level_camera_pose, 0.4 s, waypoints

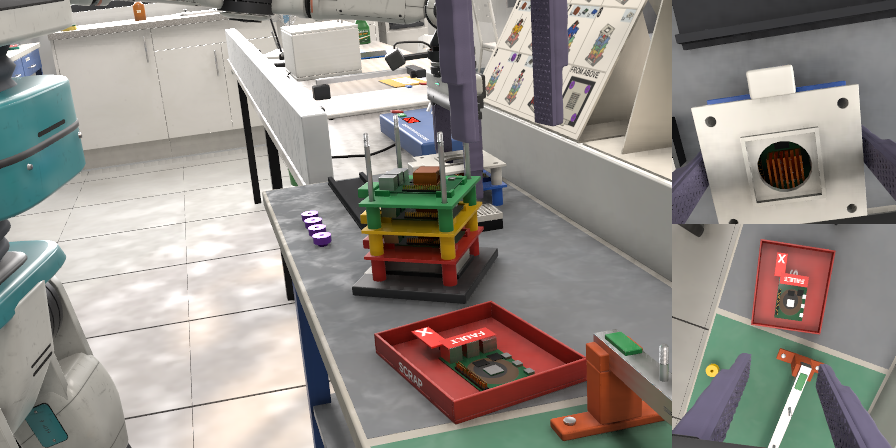R 118 130 631, 0 100 0, 92 0 38, 64. L 154 346 1239, 0 100 0, -18 0 98, 128. Base. Camera 379, -3 30 95, 99 11 0
R529533408500600500592500538064 L538586560500600500482500598128 B500500500

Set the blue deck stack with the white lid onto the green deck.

L538586560500600500482500598080
